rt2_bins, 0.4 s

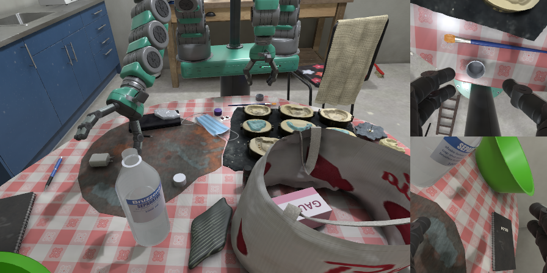R 847 -412 158, 82 -28 -49, 24 -62 75, 119, tips 0 -68 146, 12 68 147, -12 68 147. L 394 38 84, 0 0 -100, 0 -100 0, 57, tips 0 38 145, 12 -36 146, -12 -36 146. Camera 1321 -197 515, -81 1 -59, 5 100 -5

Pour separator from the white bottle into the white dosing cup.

0 138 142 115 174 95 116 14 128 128 128 128 128 128 128 128 128 128 127 127 128 128 128 140 128 128 128 128 128 128 128 128 128
